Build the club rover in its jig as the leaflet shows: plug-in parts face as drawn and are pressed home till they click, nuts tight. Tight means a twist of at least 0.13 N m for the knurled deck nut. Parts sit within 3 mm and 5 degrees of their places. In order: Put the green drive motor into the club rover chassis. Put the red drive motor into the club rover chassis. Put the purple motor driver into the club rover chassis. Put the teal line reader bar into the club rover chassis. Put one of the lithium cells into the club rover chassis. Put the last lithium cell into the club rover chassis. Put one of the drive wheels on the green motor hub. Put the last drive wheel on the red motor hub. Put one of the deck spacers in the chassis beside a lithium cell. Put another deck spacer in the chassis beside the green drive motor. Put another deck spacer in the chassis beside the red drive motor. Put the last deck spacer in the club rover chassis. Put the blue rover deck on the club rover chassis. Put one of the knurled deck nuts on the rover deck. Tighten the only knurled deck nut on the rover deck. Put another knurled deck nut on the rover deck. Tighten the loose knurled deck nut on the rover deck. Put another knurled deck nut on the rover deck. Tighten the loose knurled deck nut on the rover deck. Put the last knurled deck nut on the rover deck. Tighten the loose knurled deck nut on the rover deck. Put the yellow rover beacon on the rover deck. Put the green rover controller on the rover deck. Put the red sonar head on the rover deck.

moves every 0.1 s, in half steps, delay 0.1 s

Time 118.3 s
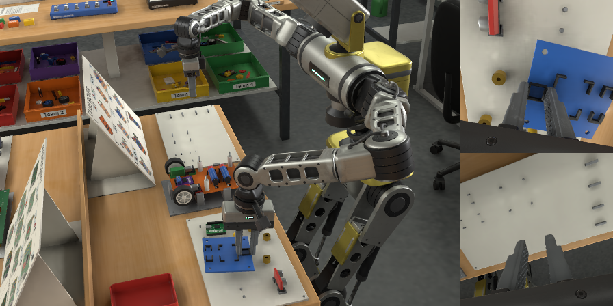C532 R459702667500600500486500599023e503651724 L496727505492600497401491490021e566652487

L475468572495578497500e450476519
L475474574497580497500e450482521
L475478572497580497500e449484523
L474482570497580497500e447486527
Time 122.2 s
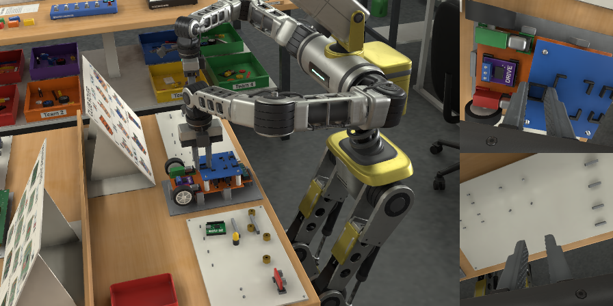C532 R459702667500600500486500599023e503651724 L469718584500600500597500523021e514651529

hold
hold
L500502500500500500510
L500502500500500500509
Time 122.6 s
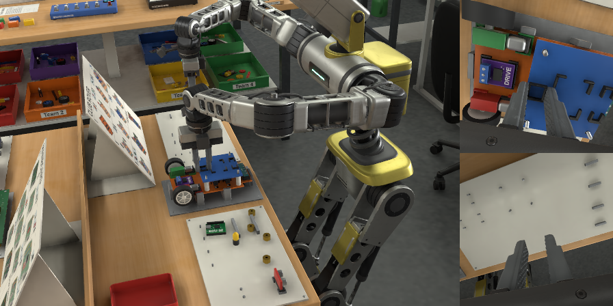C532 R459702667500600500486500599023e503651724 L469719584500600500597500523021e514652529

hold
hold
L500500500
L500486500
L503472497500496500500
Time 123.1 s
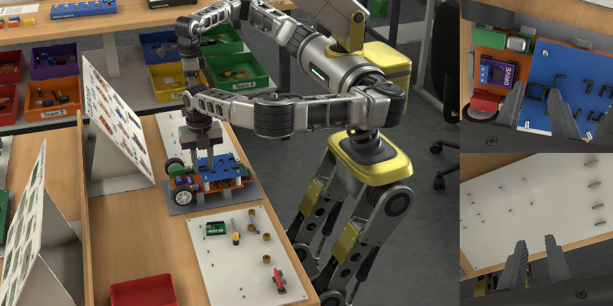C532 R459702667500600500486500599023e503651724 L469719584500600500597500523030e514652529

L516462477500478500500
L529464453500456500500
L540484435500438500500
L548506427500430500500
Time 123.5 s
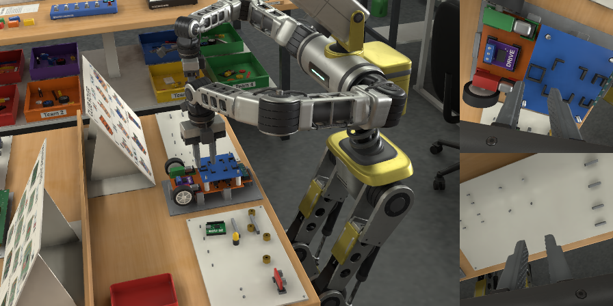C532 R459702667500600500486500599023e503651724 L472713579500600500592500538030e518648524

L550522423500426500500e553492432
L550526423500426500500e556494437
L550530425500426500500
L548530425500426498500
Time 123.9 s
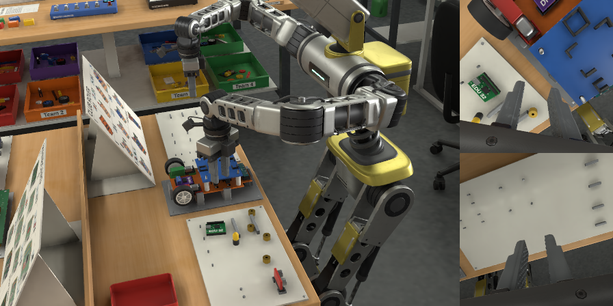C532 R459702667500600500486500599023e503651724 L483716563499600500560500580030e529646510

L546532426500428498500
L545534428500432500500
L544536432498434500500
L541536440498440500500
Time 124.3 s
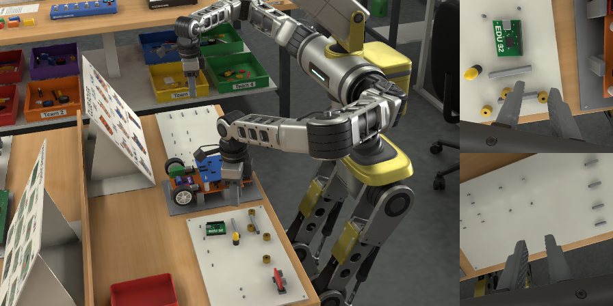C532 R459702667500600500486500599023e503651724 L492723548500600500512500599030e542648498

L531532456500456500500e540510476
L519526472500474500500
L507516487500488500500
hold
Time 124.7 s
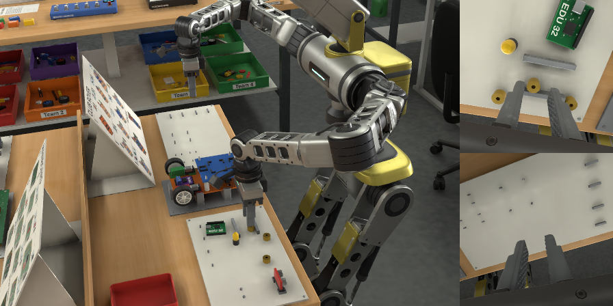C532 R459702667500600500486500599023e503651724 L499729537499600500478500598030e551651492

L500500500
hold
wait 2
L500510500
L500520500
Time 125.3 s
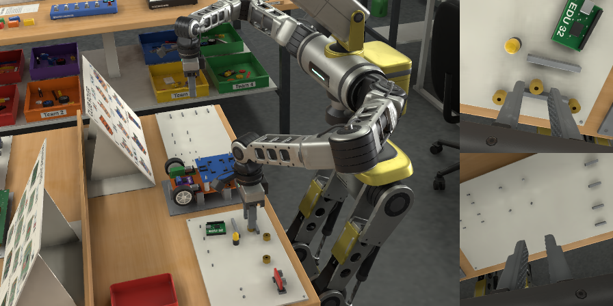C532 R459702667500600500486500599023e503651724 L499730537499600500477500597030e551652492

L500524500
L498520500
L500512500
L500504500
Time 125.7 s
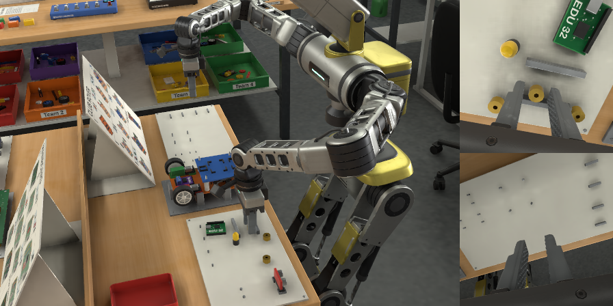C532 R459702667500600500486500599023e503651724 L499735537500600500477500597030e550653492

hold
L500500500500500500470
hold
hold
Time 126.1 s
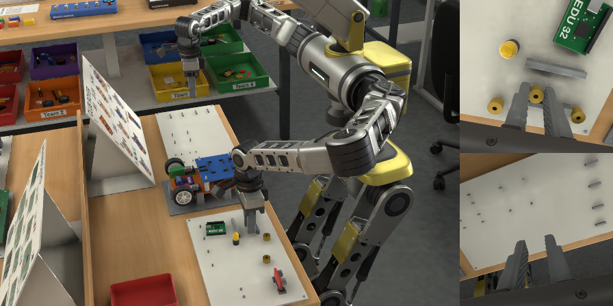C532 R459702667500600500486500599023e503651724 L499735537499600500477500597018e550654492

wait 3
L500484502500498500500
L499466506500494500500
L496448526500474500500
L493440550500450498500
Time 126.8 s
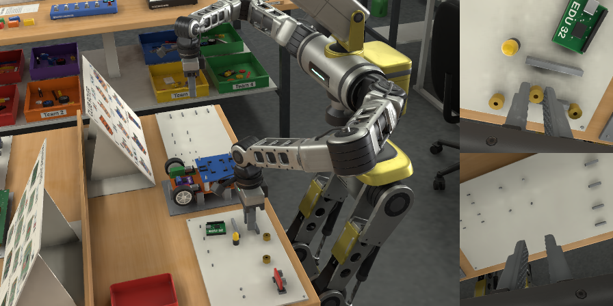C532 R459702667500600500486500599023e503651724 L499732538499600500475500597017e550652492

L487444567500434498500e458462531
L487456573500428500500
L487464575500426500500
L489468573500426500500
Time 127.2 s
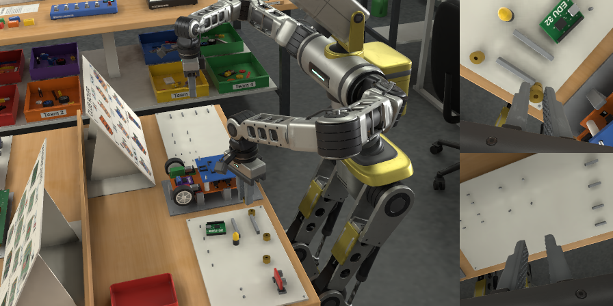C532 R459702667500600500486500599023e503651724 L497721550500600500436500577017e543645498

L488472571500426500500
L488476571500428500500
L489482567502430500500
L490486563502436500500e464476547
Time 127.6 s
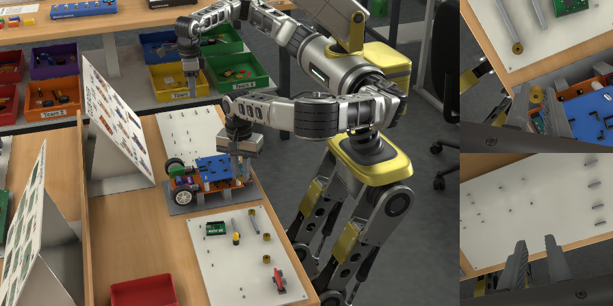C532 R459702667500600500486500599023e503651724 L495715564500600499408500539017e533640508

L491496547502452500500
L495506530500468500500
L499508514500484500500
hold
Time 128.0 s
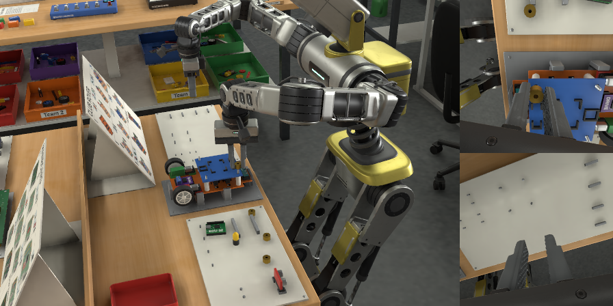C532 R459702667500600500486500599023e503651724 L493713576500600500400500500017e527637516

hold
hold
L500502498
L500504498
L500508500
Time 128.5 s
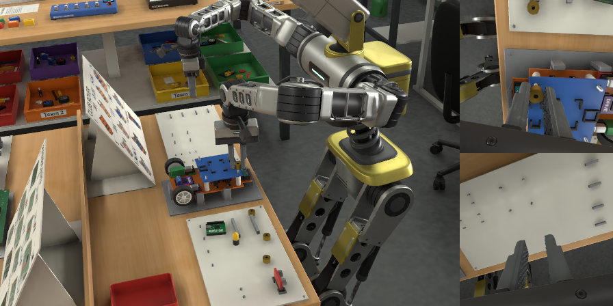C532 R459702667500600500486500599023e503651724 L493714577500600500400500495017e526637516

L500508500
L500510500
L500510500
L500512500
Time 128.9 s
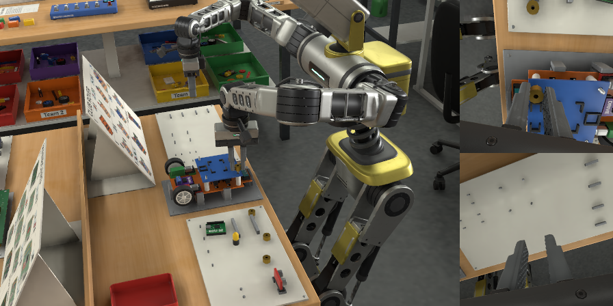C532 R459702667500600500486500599023e503651724 L493715577500600500400500495017e526638516

L500510500
hold
hold
L500502500500526500500
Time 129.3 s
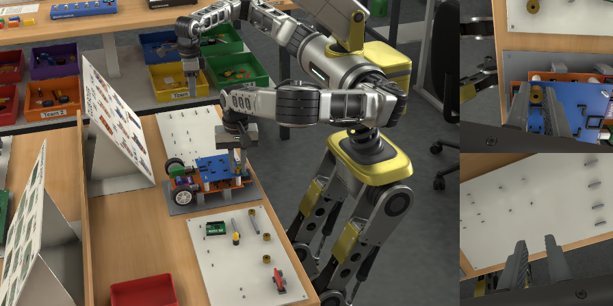C532 R459702667500600500486500599023e503651724 L493717577500600500400500495017e525639516

L500502500500554500500
L500502500500564500500
L500504500500566500500
L500504500500566500500
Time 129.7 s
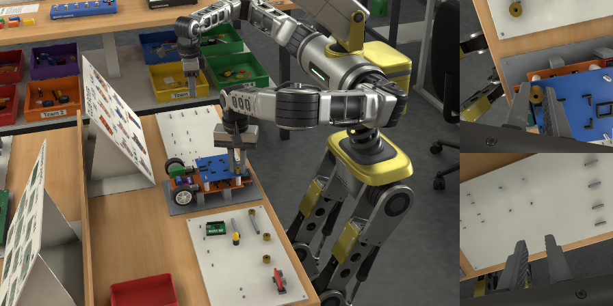C532 R459702667500600500486500599023e503651724 L493717577500600500402500520017e525640516

L500502500500566500500
L500502502500566500500
L500502502500566500500
L500502502500564500500
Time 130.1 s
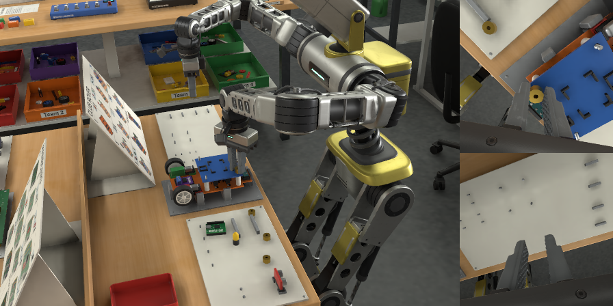C532 R459702667500600500486500599023e503651724 L493717577500600500426500567017e525643515

L500504500500564500500e500504500
L500504500500566500500
L500504502500566500500
L500502502500566500500
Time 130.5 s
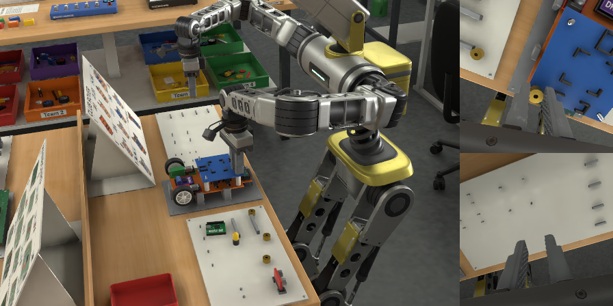C532 R459702667500600500486500599023e503651724 L492717577500600500458500591017e525644515

L500502502500566500500
L500502500500566500500
L500502500500564500500
L502502500500564500500
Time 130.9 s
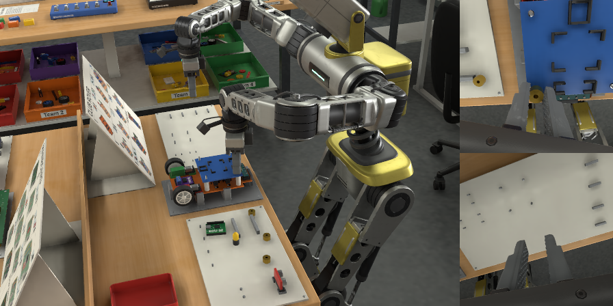C532 R459702667500600500486500599023e503651724 L492717577500600500505500600017e525646515

L502504500500566500500
L502502500498566500500e498502501
L502502500498564500500
L502502500500564500500
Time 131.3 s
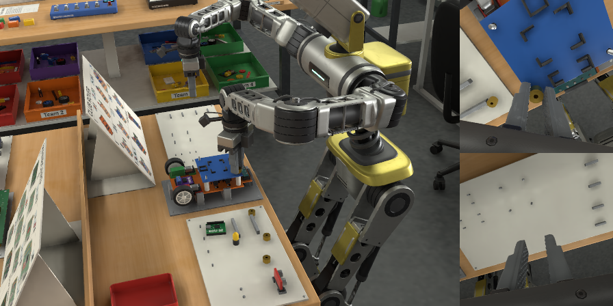C532 R459702667500600500486500599023e503651724 L492717577500600500555500583017e524647514

L502502500500566500500
L502502500500566500500
L502502500500564500500
L502502500500564500500
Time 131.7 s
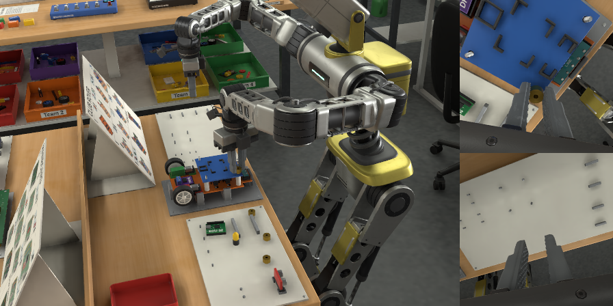C532 R459702667500600500486500599023e503651724 L493717578500600500587500549017e524648514

L502502500500564500500e500500500
L502502500500564500500
L502502500500566500500
L502502499500566500500
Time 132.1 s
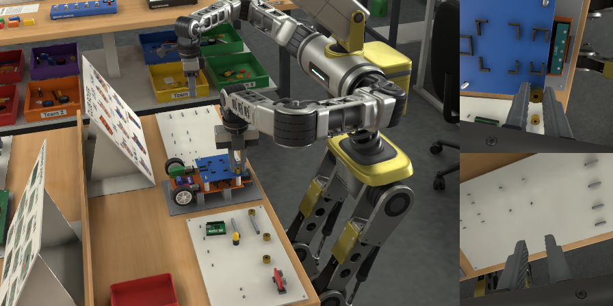C532 R459702667500600500486500599023e503651724 L493717578500600500600500504017e524649514

L502504499500564500500
L500502498500564500500
L500502498500564500500
L500502498500564500500
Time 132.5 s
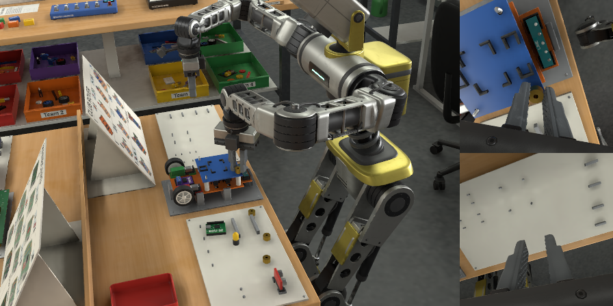C532 R459702667500600500486500599023e503651724 L493717578500600500591500458017e524651513

L500502498500564500500
L500502498500564500500e500502500
L500502498500564500500
L500502498500566500500
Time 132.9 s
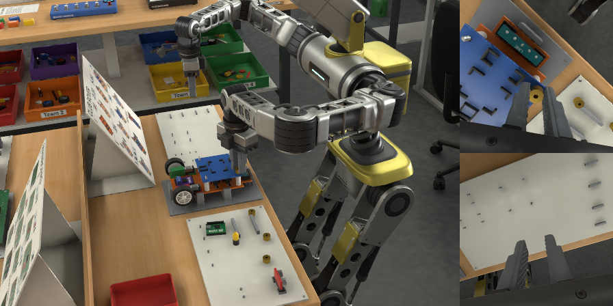C532 R459702667500600500486500599023e503651724 L493717578500600500562500421017e524652513

L500502498500566500500
L500502498500564500500
L500502498500564500500
L500502498500564500500e500498502
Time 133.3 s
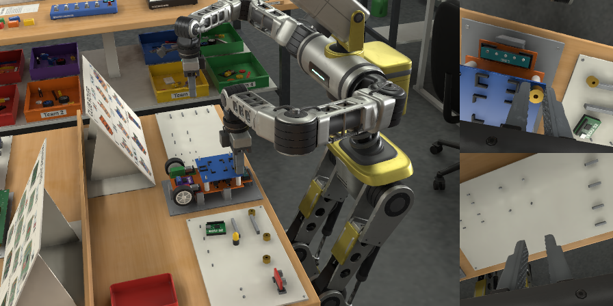C532 R459702667500600500486500599023e503651724 L494717577500600500518500402017e524653513

L500502498500564500500
L500502498500564500500
L500502498500564500500
L500502500500564500500
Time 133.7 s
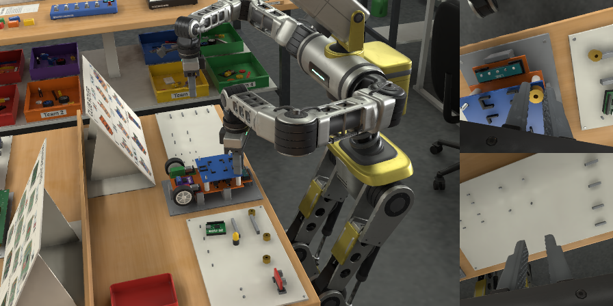C532 R459702667500600500486500599023e503651724 L494717577500600500471500404017e525653512

L498502500500564500500
L498502500500564500500
L498502500500560500500
L500502500500538500500
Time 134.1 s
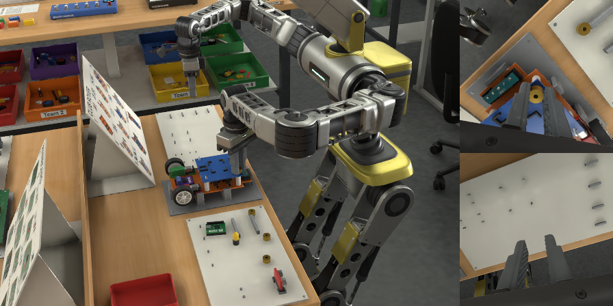C532 R459702667500600500486500599023e503651724 L493717577500600500435500424017e525654512

hold
L500502500
hold
L500502500500500500510
L500502500500500500508
hold
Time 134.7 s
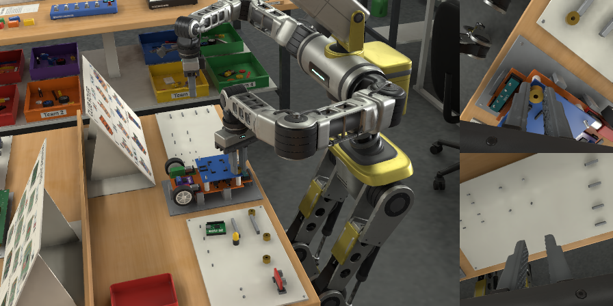C532 R459702667500600500486500599023e503651724 L493717577500600500419500441017e525655512

hold
hold
hold
hold
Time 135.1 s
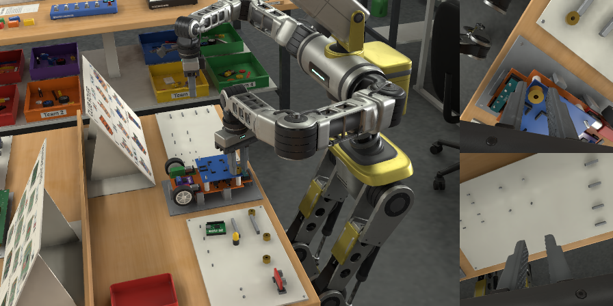C532 R459702667500600500486500599023e503651724 L493718577500600500419500441025e525655512

hold
L500500500500492500500
L500500500500452500500e499490504
L498500501500410500500
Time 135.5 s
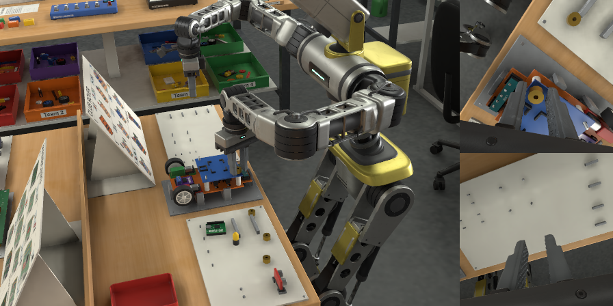C532 R459702667500600500486500599023e503651724 L493718577500600500421500439025e525655512

L498500501500390502500
L500500502500388500500
L500500500500386500500
L500500500500386500500e499490504
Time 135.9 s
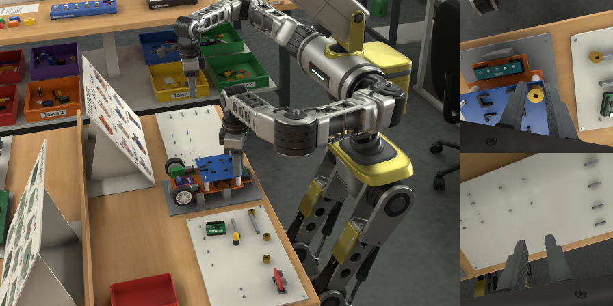C532 R459702667500600500486500599023e503651724 L493718577500600500491500400025e524653512

L500500502500386500500
L500500502500386500500
L500500500500386500500
L500500500500386500500e502486500
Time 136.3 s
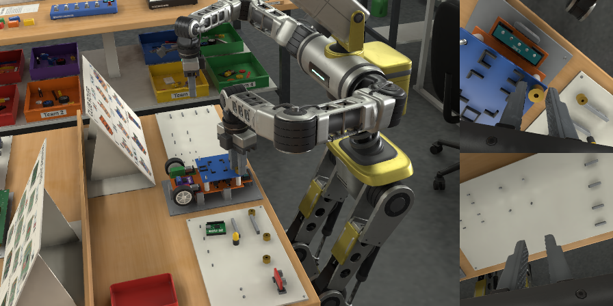C532 R459702667500600500486500599023e503651724 L493718577500600500568500427025e524652513

L500500500500386500500
L500498500500386500500
L500500500500386500500
L500500500500386500500
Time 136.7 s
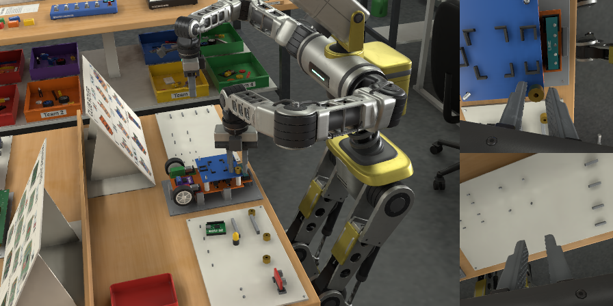C532 R459702667500600500486500599023e503651724 L493718577500600500600500492025e524649514

L500500500500386500500
L500500500500386500500e501486502
L500500500500386502500
L500500500500386502500
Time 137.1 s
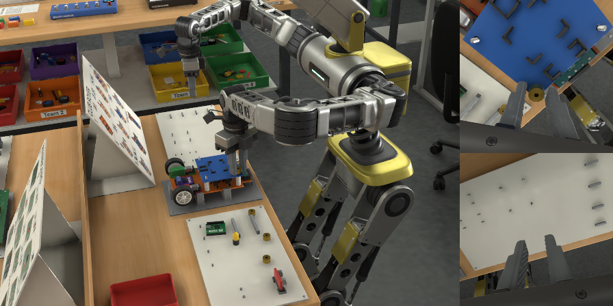C532 R459702667500600500486500599023e503651724 L493718577500600500565500576025e524648514

L500500500500386500500
L500500500500386500500
L500500500500386500500e501484506
L500500500500388500500
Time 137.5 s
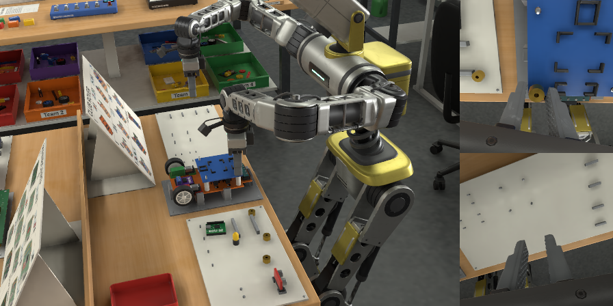C532 R459702667500600500486500599023e503651724 L493718577500600500498500600025e525646514

L500498500500388500500
L500500500500386500500
L500500500500386500500
L500500500500394500500e501482506
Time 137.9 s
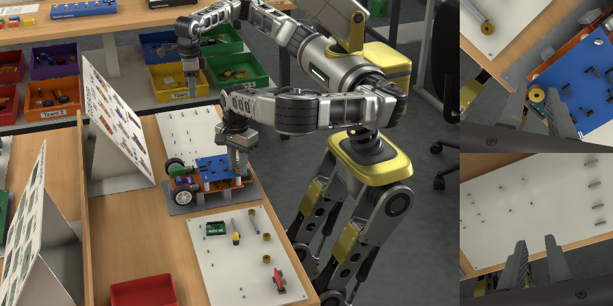C532 R459702667500600500486500599023e503651724 L493718577500600500418500558025e525643515

L500500500500432500500
L500500500500474500500
hold
L500500500500500500487
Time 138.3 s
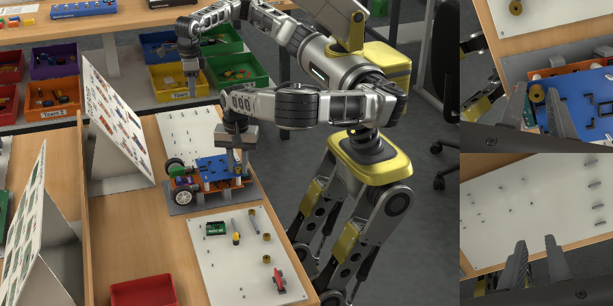C532 R459702667500600500486500599023e503651724 L493718577500600500402500520025e525640516

L500500500
hold
hold
L500500500500508500494
L500500500500548500500
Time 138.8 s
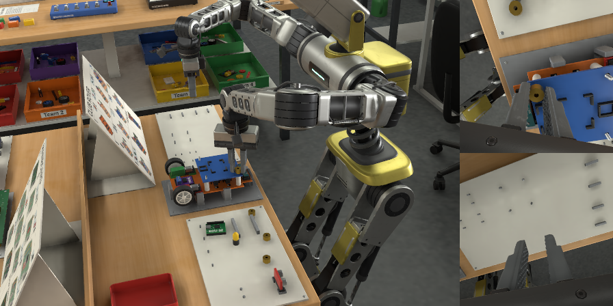C532 R459702667500600500486500599023e503651724 L493718577500600500402500520018e525640516

L500500500500590500500
L500500500500610500500
L500500500500612500500
L500500500500614500500
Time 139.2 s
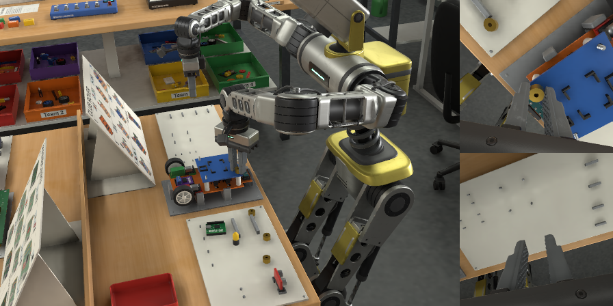C532 R459702667500600500486500599023e503651724 L493718577500600500420500560018e525643515

L500500500500614500500e501506496
L500500500500614500500
L500500500500614500500
L500500500500614500500
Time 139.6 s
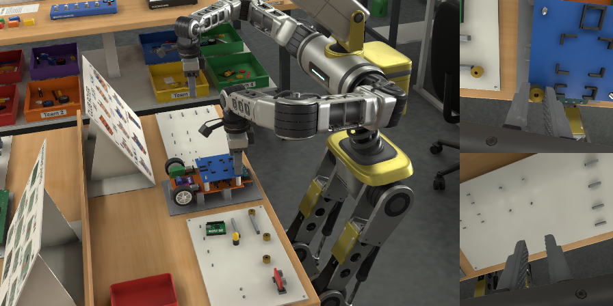C532 R459702667500600500486500599023e503651724 L493718577500600500490500600018e525645515

L500500500500614500500
L500500500500614500500
L500500500500614500500e500504498
L500500500500614500500
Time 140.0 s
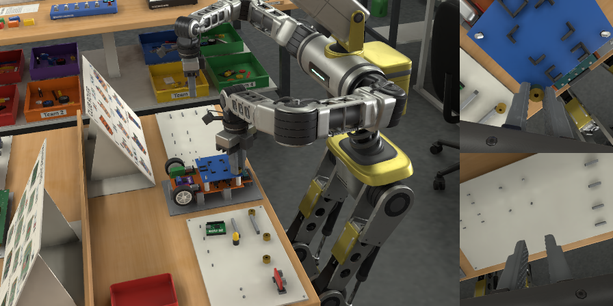C532 R459702667500600500486500599023e503651724 L493718577500600500575500566018e524648514

L500500500500614500500
L500500500500614500500
L500500500500614500500
L500500500500614500500
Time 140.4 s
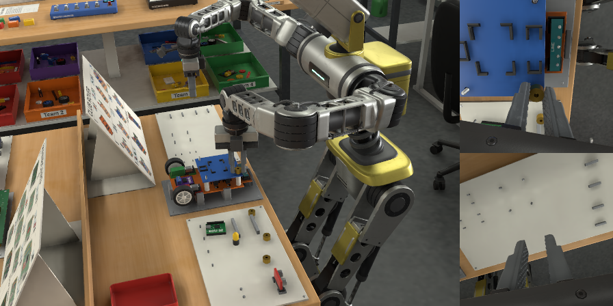C532 R459702667500600500486500599023e503651724 L493718577500600500599500489018e524650513

L500500500500614500500e500502500
L500500500500614500500
L500500500500614500500
L500500500500614500500
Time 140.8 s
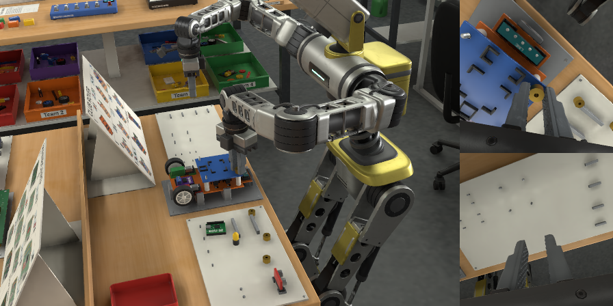C532 R459702667500600500486500599023e503651724 L493718577500600500558500419018e524651513

L500500500500614500500
L500500500500614500500e500502498
L500500500500614500500
L500500500500614500500
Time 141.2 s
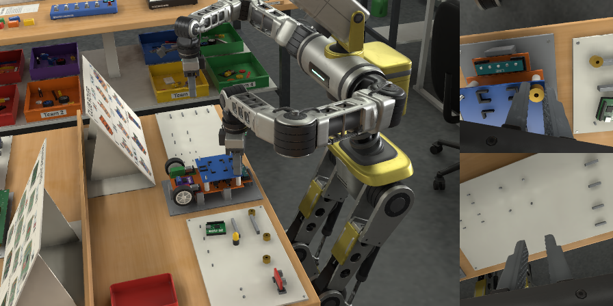C532 R459702667500600500486500599023e503651724 L493718577500600500489500401018e524653513

L500500500500606500500
L500500500500568500500
hold
L500500500500504500500
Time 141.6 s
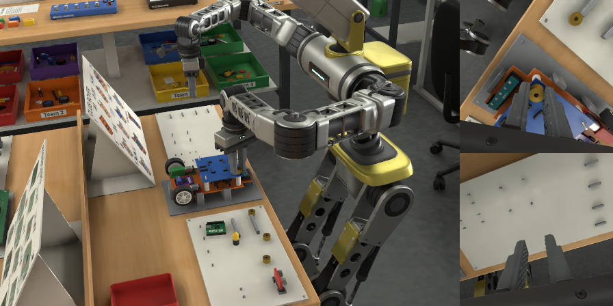C532 R459702667500600500486500599023e503651724 L493718577500600500421500439018e524655512

hold
L500500500500500500510
L500500500500500500507
hold
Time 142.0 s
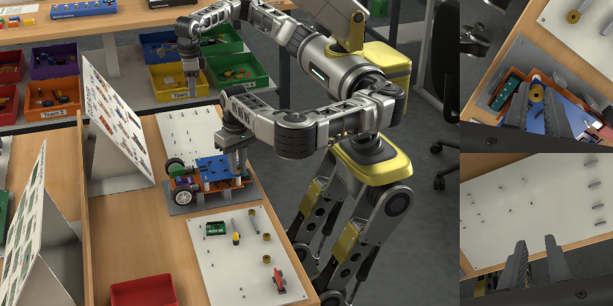C532 R459702667500600500486500599023e503651724 L493718577500600500420500441018e524655512

hold
L500500500500492500500
L500500500500454500500
L500500500500412500500e499490504
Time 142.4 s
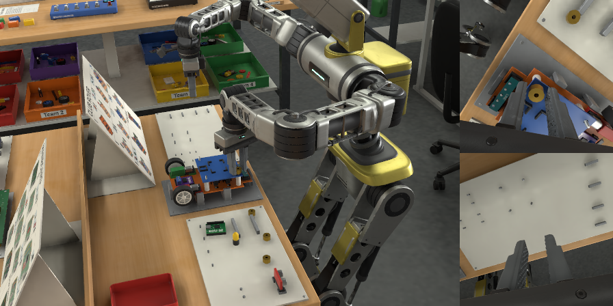C532 R459702667500600500486500599023e503651724 L493718577500600500420500440025e524655512

L500500500500390500500
L500498502500386500500
L500500500500386500500
L500500500500386500500
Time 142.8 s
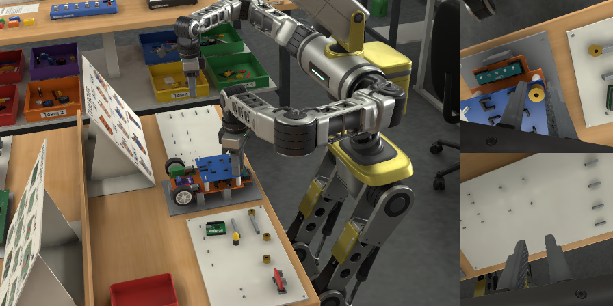C532 R459702667500600500486500599023e503651724 L493718577500600500471500404025e524653513

L500500500500386500500e502488499
L500500500500386500500
L500500500500386500500
L500500500500386500500
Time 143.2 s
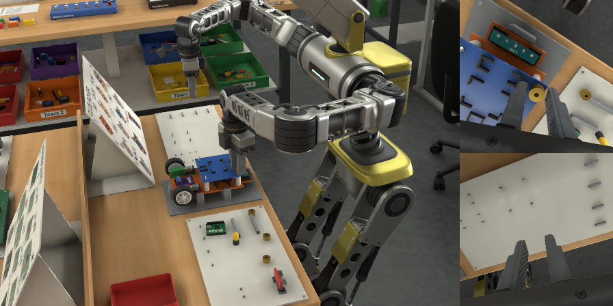C532 R459702667500600500486500599023e503651724 L493718577500600500552500414025e524651513

L500500500500386500500
L500500500500386500500e502486500
L500500500500386500500
L500498500500386500500
